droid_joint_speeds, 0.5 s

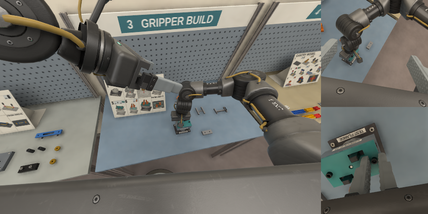R joints 77 21 -105 100 -73 -15 168, 458 -146 960, -1 0 -100, -1 100 0, 14. L joints 138 29 -87 144 -41 -4 -13, 335 -17 1449, 32 -74 -59, -88 -47 12, 110. Torso joints 922. Base. Camera 124 -5 1609, 59 -4 -80, -6 -100 0

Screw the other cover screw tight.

[0.13, -0.04, -0.23, 0.04, 0.18, 0.06, -1.75, 0.87, 0.00, 0.00, 0.00, 0.00, 0.00, 0.00, 0.00, 0.00, -0.001, 0.000, 0.000, 0.000]
